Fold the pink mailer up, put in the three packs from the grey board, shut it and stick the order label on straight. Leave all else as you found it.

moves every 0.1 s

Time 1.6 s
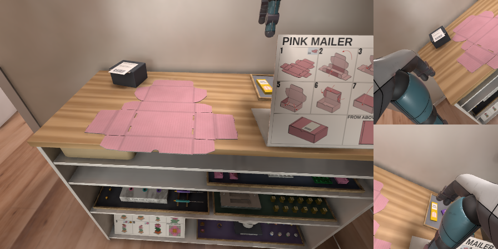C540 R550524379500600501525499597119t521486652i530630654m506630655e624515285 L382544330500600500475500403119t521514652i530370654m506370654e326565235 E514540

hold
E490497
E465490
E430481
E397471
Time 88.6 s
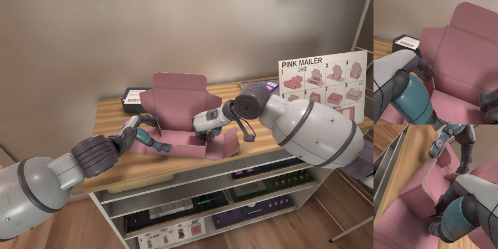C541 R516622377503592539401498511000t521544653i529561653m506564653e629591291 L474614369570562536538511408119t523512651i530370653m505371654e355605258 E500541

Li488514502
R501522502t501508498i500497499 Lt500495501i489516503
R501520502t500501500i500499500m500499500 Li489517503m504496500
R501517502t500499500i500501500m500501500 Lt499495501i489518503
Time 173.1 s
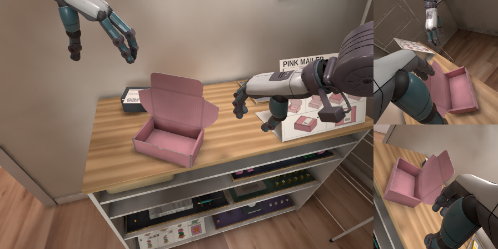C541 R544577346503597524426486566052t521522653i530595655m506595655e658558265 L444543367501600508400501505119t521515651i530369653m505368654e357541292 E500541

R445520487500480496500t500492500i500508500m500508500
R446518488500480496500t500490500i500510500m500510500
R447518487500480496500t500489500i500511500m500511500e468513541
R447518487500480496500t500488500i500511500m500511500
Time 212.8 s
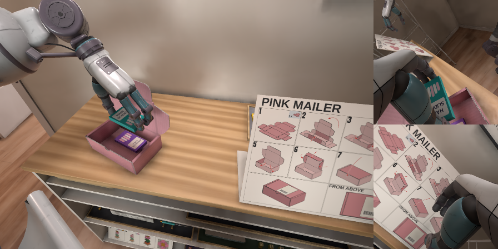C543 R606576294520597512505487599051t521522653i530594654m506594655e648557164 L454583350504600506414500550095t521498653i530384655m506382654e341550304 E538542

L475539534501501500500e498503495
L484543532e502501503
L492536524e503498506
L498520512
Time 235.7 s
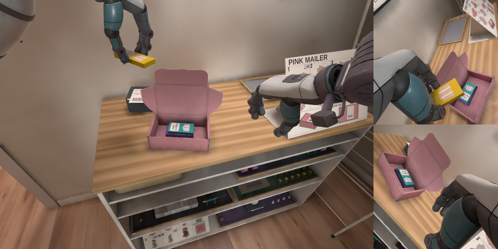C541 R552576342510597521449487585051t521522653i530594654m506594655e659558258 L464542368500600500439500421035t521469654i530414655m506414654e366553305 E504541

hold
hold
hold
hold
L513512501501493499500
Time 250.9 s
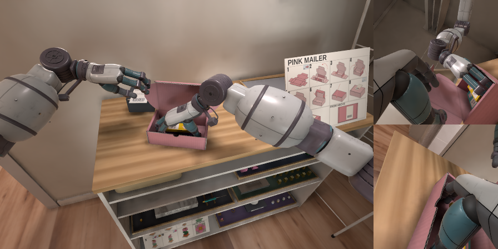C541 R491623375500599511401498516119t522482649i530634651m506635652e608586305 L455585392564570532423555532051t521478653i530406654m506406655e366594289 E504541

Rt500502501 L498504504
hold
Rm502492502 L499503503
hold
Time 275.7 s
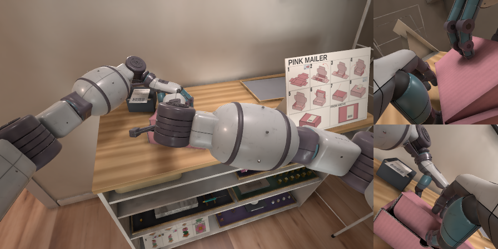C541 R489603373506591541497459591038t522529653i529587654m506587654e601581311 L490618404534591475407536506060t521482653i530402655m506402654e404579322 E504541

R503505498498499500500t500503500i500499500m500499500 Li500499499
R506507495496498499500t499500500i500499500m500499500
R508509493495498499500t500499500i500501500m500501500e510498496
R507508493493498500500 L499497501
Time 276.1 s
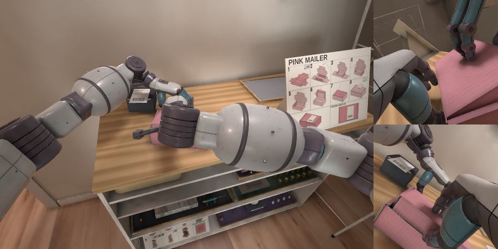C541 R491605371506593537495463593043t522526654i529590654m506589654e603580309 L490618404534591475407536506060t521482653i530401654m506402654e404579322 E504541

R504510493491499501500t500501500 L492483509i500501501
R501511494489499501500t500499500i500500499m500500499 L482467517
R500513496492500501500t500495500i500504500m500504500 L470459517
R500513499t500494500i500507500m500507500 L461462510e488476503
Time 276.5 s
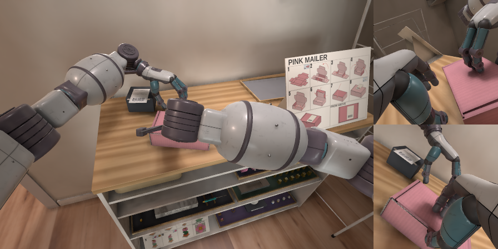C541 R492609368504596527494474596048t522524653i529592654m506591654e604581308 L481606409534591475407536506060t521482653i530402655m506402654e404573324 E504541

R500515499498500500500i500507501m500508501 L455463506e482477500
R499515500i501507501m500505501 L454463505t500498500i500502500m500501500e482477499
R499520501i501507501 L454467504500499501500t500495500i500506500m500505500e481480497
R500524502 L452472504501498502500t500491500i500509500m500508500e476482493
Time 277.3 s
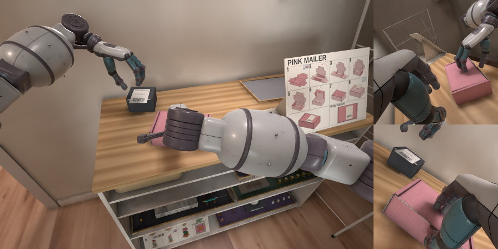C541 R492611368503595531495470595058t522520653i529599654m506599654e605584308 L444585409530594483405531500040t522473653i530413655m506412654e381560317 E504541

R499484505e496484509 L444492496506491506500t500492499i500506499m500503500e459492473
R499473503i500498500m500498501e497482509 L444490495506491506500t500499500i500501500m500501500e462491472
R500477499i499495499 L444489491506491506500t500497500i500503499m500501500e464492472
Ri499495499m499500500 L444487491506491506500t500502500i500498500e467490472
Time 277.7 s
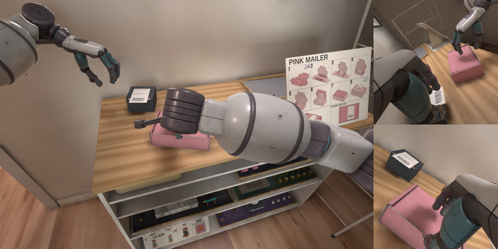C541 R492603368504597526494474596056t522520653i530598655m506595655e604578310 L419580406523597496403522489033t522469653i530416654m506414654e366557305 E504541

L445489492506491506500t500501500i500498500e469490472
R500500501 L445491494505492506500e473490473
L445491493505492506500e474491472
L444490493506491506500e475490473
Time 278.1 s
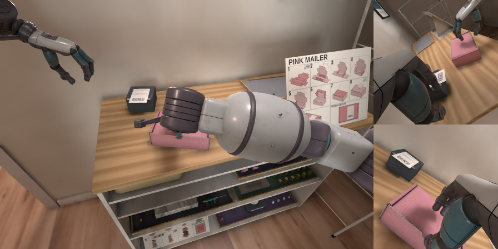C542 R492603368504597525494475597055t522520653i530596655m505595655e604578309 L396576404515599505404516479035t521470653i530414654m506414654e355553293 E504541

L445489492506491506500e477491473
L445489492506491506500e479490474
L445490493506491506500
L448491494505492506500
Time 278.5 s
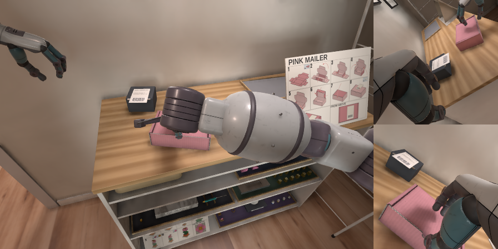C541 R492602368504597526494475597055t522520653i530596655m505595655e604578310 L374572401505599515406510468035t521470653i530414654m506414654e346549283 E504541

L467495496503495504500
L487498499
hold
hold
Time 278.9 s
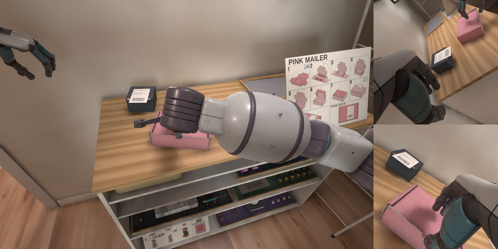C541 R492603368504597525494475597055t522520653i530596655m505595655e604578310 L368571401503599517407508465035t521470653i530414654m506414654e344548280 E504541

hold
R500500500
hold
Rt500496500i499505501m500495497
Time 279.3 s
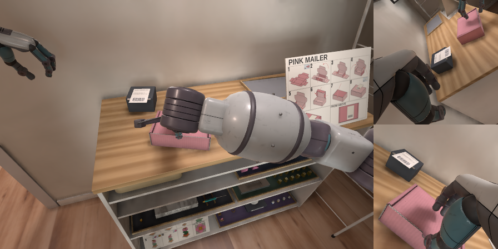C541 R492602368504597526494475597055t522520653i530596655m505595655e604578310 L368571401502599517407508465035t521470653i530414654m506414654e344548280 E504541

Rt500486501i497516502m501478485 L500500500
Rt500475500i494524500m502463462
Rt500472498i493523498m502467452
Rt500480498i495516497m502482460
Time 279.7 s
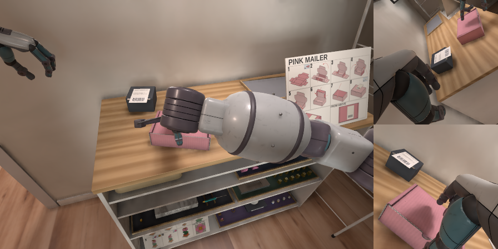C541 R492603368504597526494475597072t521497654i524620655m507559618e604578310 L368571400502599517407508465035t521470653i530414654m506414654e344548280 E504541

Rt500489498i497509497m501498479
Rm501499489
Rm500500494
Ri500504499
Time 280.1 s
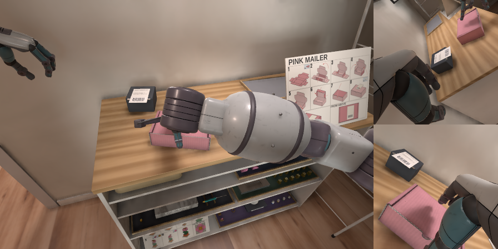C541 R492603368504597526494475597082t521487652i521624654m508555594e604578310 L368571400502599517407508465035t521470653i530414654m506414654e344548280 E504541

hold
hold
hold
R499493500
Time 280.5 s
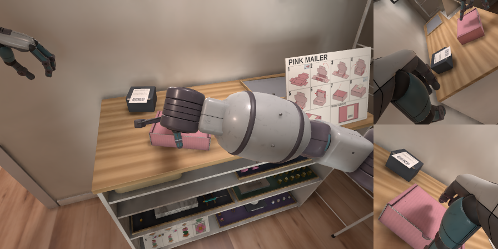C541 R492603368504597525494475597085t521486652i521628653m508555593e604578310 L368571400502599517407508465035t521470653i530414654m506414654e344548280 E504541

R498487501501500500500t500506502i500498501
R495485503502501501500t500510501i500495501
R491491505504501501500t500512501i500492501
R488496507505502501500t500512500i500490501
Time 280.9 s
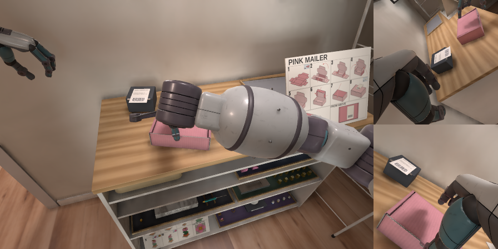C541 R490598369503596528495472596072t522496654i522622654m508555593e602577311 L368571400502599517407508465035t521470653i530414654m506414654e344548280 E504541

R486500508506502502500t500510500i500490500
R485501508506502502500t500510500i500490500e487502505
R486501508506502502500t500511500i500490500
R486500508506502502500t500511500i500490500
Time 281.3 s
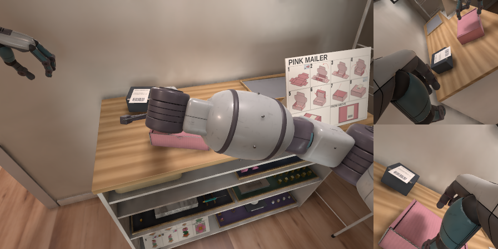C541 R484597373502593536499464593053t522509653i522609655m508555593e597578313 L368571401502599517407508465035t521470653i530414654m506414654e344548280 E504541

R486502507506502502500t500510500i500489500
R486501507506502502500t500509500i500489500
R486500507506502502500t500509500i500489500
R486500507506502502500t500509500i501489500e487502504
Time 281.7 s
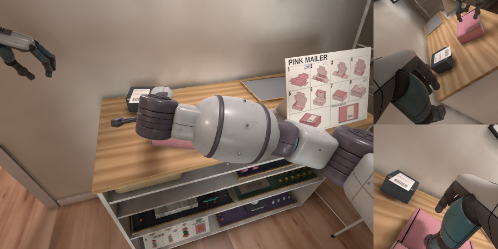C541 R478598376500590544503456590032t521522653i522594655m508555593e591580315 L368571401502599517407508465035t521470653i530414654m506414654e344548280 E504541

R487500508506502501500t500509500i501489500
R487500508506502501500t500509500i501489500
R486501507506501502500t500508500i500495500
R486501508506502502500t500503500i500496500
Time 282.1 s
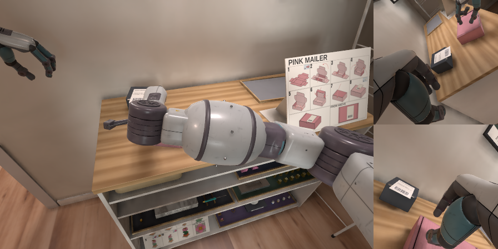C541 R473598379500587550506450587017t521531654i523583655m508555593e586581316 L368571401502599517407508465035t521470653i530414654m506414654e344548280 E504541

R486501507506502502500t500500499i500499500
R487501507506502502500t500504499i501494499m500500499e486502504
R486502507506501502500t500501500i500499500m501500500
R486501508506502502500t500502500i500497500m501500500
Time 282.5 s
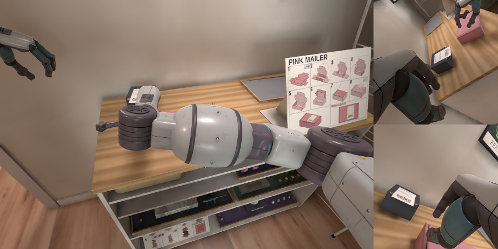C541 R467598383499582557509443582013t522534653i523580655m509555592e580582317 L368571400502599517407508465035t521470653i530414654m506414654e344548280 E504541

R486501508506502502500t500506499i500494499m500500498
R486501507506502502500t500501500i500501500m499500501
R487501507506502502500
R486500508506502502500e485501503
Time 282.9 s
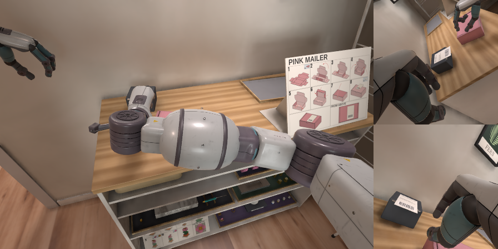C541 R461598386498577564513437577011t522536653i523580655m508555593e574585318 L368571400502599517407508465035t521470653i530414654m506414654e344548280 E504541

R486500508506502501500e485499503
R486500508506502501500e485500502
R486502507506502502500e484503501
R486502508506502502500
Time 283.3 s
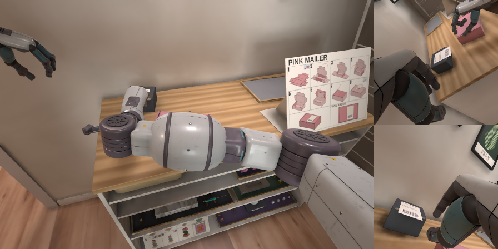C541 R456598390499572570517432571012t521535653i523581655m508555593e567585319 L368571401502599517407508465035t521470653i530414654m506414654e344548280 E504541

R486501508506501502500
R487502509506501502500
R487504510505502502500t500499500
R489507512505502501500
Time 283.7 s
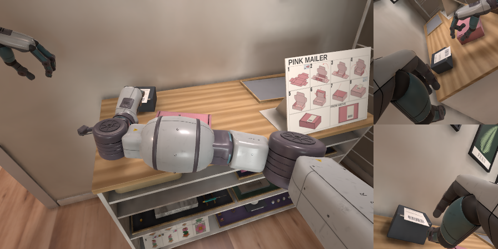C541 R450599394499567575520427565012t521535653i523581655m508555593e561587319 L368571401502599517407508465035t521470653i530414654m506414654e344548280 E504541

R491508513504501501500
R494511513e493502500
R497512513e495501500
R500513512e497501500
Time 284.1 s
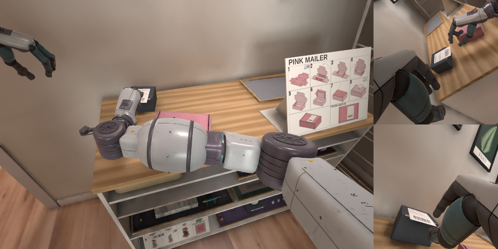C541 R448602399499564577521425563013t521535653i523581655m508555593e557588319 L368571400502599517407508465035t521470653i530414654m506414654e344548280 E504541

R500512511
R500508507
hold
hold
R500500500
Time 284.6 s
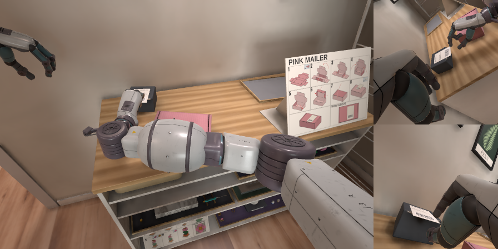C541 R448606402499564576521425563013t521535653i523581655m508555593e556589319 L368571400502599517407508465035t521470653i530414654m506414654e344548280 E504541

hold
R499501506
R497502516
R497502523e492496502
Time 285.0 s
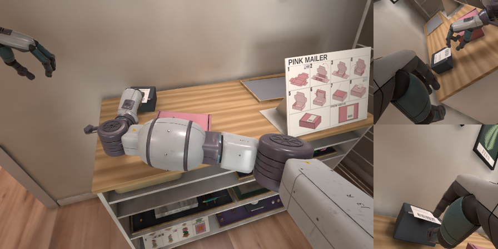C541 R448606406499564576521425563013t521535653i523581655m508555593e555589319 L368571401502599517407508465035t521470653i530414654m506414654e344548280 E504541

R498502522501500501500e493495502
R499500518
R500500514
R500499510
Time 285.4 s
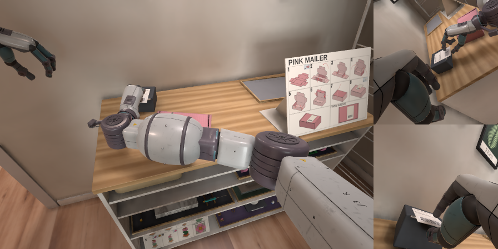C541 R447607413498564577522425563013t521535653i523581655m508555593e553588319 L368571401502599517407508465035t521470653i530414654m506414654e344548280 E504541

R500500505
hold
R500500500
Rt500503500i500497500
Rt500504500i500495500
Rt500504500
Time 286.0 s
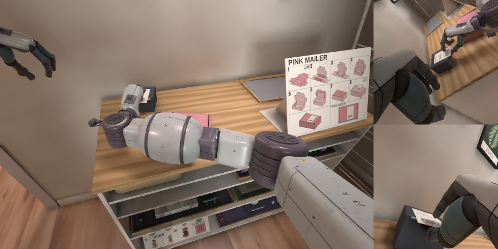C541 R447607414498564577522425563011t521536653i523580655m508555593e552588319 L368571401502599517407508465035t521470653i530414654m506414654e344548280 E504541

Rt500504500i501495500
Rt500503500i501495500
Rt500503500i501495500
Rt500504500i500495500
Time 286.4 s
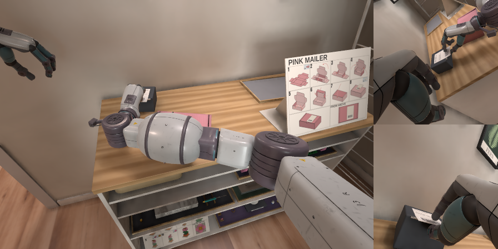C541 R447607414498564577522425563002t522541653i524573655m508555593e552588319 L368571401502599517407508465035t521470653i530414654m506414654e344548280 E504541

Ri500495500
Rt500504500i501495500
Rt500504500i501495500
Rt500502500i500499500
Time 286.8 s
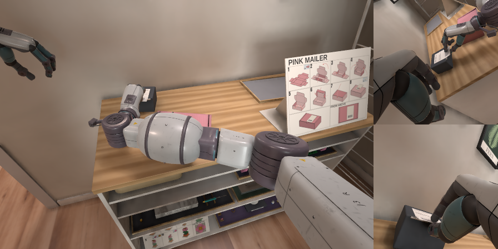C541 R447607414498564577522425563000t522544653i525568656m508555593e552588319 L368571401502599517407508465035t521470653i530414654m506414654e344548280 E504541

Rt500503499i500495498m500500499
Rt500507497i501491496m501499496
Rt501510496i502487495
Rt501509497m500500496
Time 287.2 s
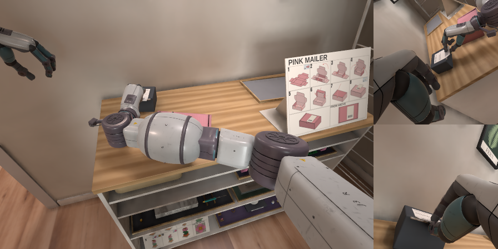C541 R447606414498564577522425562000t522547652i525567655m509554590e552587319 L368571401502599517407508465035t521470653i530414654m506414654e344548280 E504541

Rm500500496
Rm500500496
Rm500500496
Rt500507498m500500496
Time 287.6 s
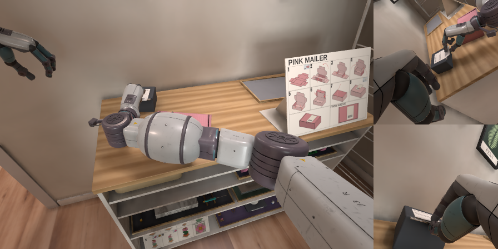C541 R447606414498563577522425562000t522548652i525567655m509554585e552587319 L368571401502599517407508465035t521470653i530414654m506414654e344548280 E504541

R500499500m500500496
R500490500m500500496
R500478500e502488505
R500470499m500501497e503484507
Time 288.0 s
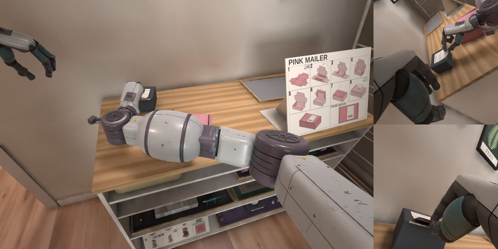C542 R447603414498564577522425563000t522548652i525564654m509554581e553586320 L368572400502599517407508465035t521470653i530414654m506414654e344548279 E504541

R500466498e503483507
R500469499t501507498m500501499e502486505
R500468500e501485505
R502470500e502486505
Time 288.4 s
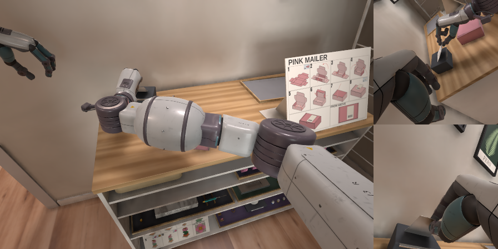C541 R447591413498564577522425562000t522548652i525564654m509555579e554579322 L368571401502599517407508465035t521470653i530414654m506414654e344548280 E504541

R506472498e506487504
R522479489500501500500e521493501
R541489480500503500500e538500497
R553498474500504500500e548505493
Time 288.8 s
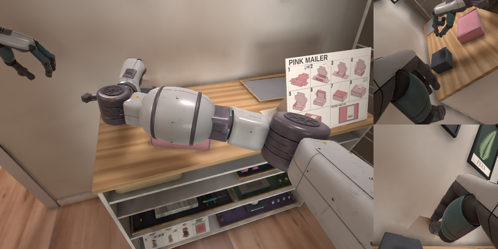C541 R455581409499564577523425562000t522548652i525564654m509555579e562576323 L368572401503599517407508465035t521470653i530414654m506414654e344548280 E504541

R554499473500504500500e548505491
R553500473499504500500e547504489
R552501473499504499500e546503488
R552500474500504499500e546502486
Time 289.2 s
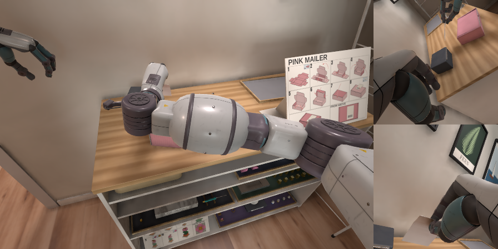C541 R476581399503564577526425561000t522548652i525564654m509555579e581578319 L368571401502599517407508465035t521470653i530414654m506414654e344548280 E504541

R553500474500504499500e546502484
R554499474500505500500e545502482
R550500475499504500500e542501481
R532500483499503500500e527500487
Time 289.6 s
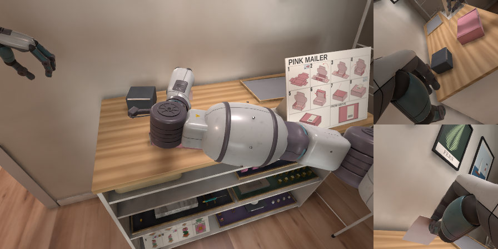C541 R497580388506564577529425560000t522548652i525564654m509555579e599579312 L368571401502599517407508465035t521470653i530414654m506414654e343548280 E504541

R514501493
hold
hold
hold
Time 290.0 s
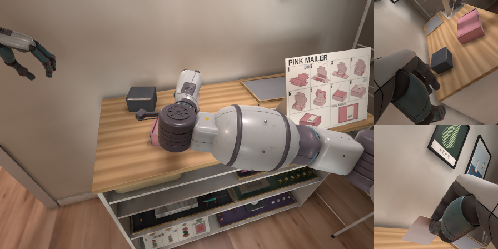C541 R501581386507564576529425560000t522548652i525564654m509555579e602579310 L368571401502599517407508465035t521470653i530414654m506414654e344548280 E504541

hold
hold
R501500500
hold
hold
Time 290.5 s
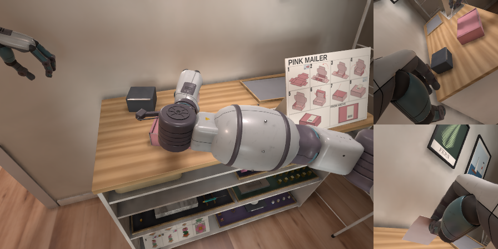C541 R501581386508564576529425560000t522548652i525564654m509555579e602579310 L368571401502599517407508465035t521470653i530414654m506414654e344548280 E504541

hold
R500510499 L521505498499499499500
R499519498500501500500 L543510496
R498522492e497512497 L557514495498500499500
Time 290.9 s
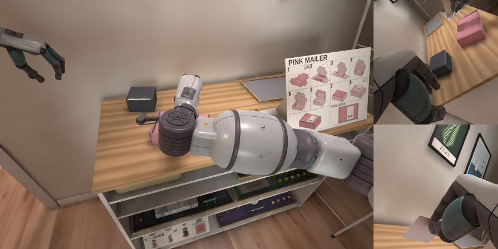C541 R501585386508564576530425560000t522548652i525564654m509555579e602581310 L379574400503599516407509464035t521470653i530414654m506414654e343550279 E504541

R498517485e498508498 L556512496498500499500e501505501
R498514479e500508497 L555513496497500499500e503504504
R498514477e499510496 L554512495498499499500e504505505
R497515479e498511496 L555512495498500498500e505507507
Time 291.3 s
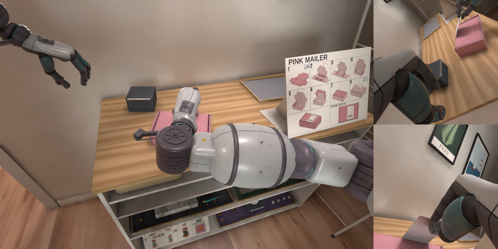C541 R500591378508564576530425559000t522548652i525564654m509555579e602584308 L400579398503599512407508463035t521470653i530414654m506414654e344552280 E504541

R497518481e498511496 L555513495498500498500e507507509
R498521484 L555514496498500498500e509507512
R499523488 L555513496498499498500e510507513
R499524491 L555513495498500498500e511507514
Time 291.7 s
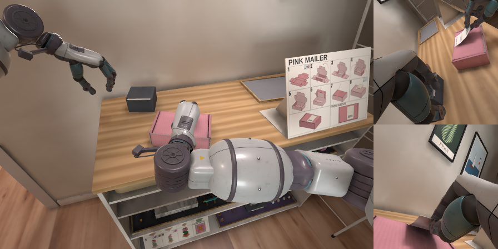C541 R499599372508564576530425559000t522548652i525564654m509555579e601589306 L422584396505599509408509462035t521470653i530414654m506414654e348554285 E504541

R499525493 L554513495498500499500e512506515
R499516496 L555512495498500499500
L554513495498499499500
L555514495498500498500
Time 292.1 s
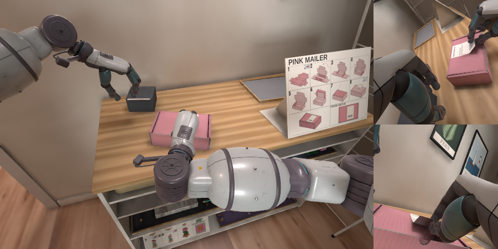C541 R499605370508564576530425559000t522548652i525564654m509555579e601592305 L444590394506600506408508462035t521470653i530414654m506414654e353557292 E504541

Rt502508498i501492498 L555513496498501498500e520508521
L555512496498504499500e523507523
L554511496499508499500e526506525
Rt502509497i501491497 L552510496499514499500
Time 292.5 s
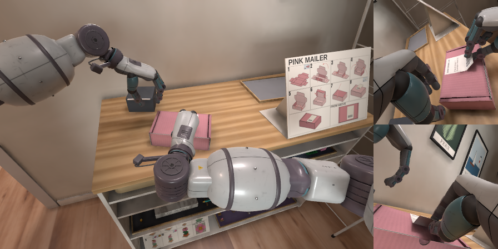C541 R499605370508564576530425560000t522548652i525564655m509555579e601592305 L466594392508600503405509469035t521470653i530414654m506414654e362560301 E504541

L548509497500518499500
L544509498500519500500
L539507499500518500500
L525503499500512500500
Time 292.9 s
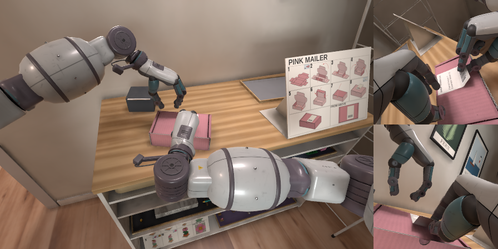C541 R499605370508564576530425560000t522548652i525564655m509555579e601592305 L483597391509600501401509493035t521470653i530414654m506414654e376564311 E504541

L510501499
hold
hold
R500500500
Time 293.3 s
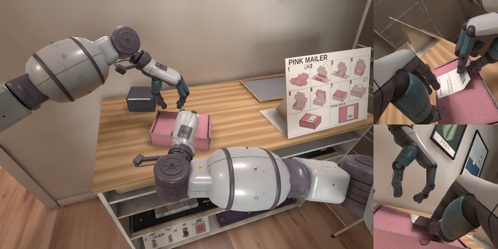C541 R499605370508564576530425560000t522548652i525564655m509555579e601592305 L484597391509600501401509495035t521470653i530414654m506414654e379565313 E504541

hold
L501500501
R500500501 L501500501
hold
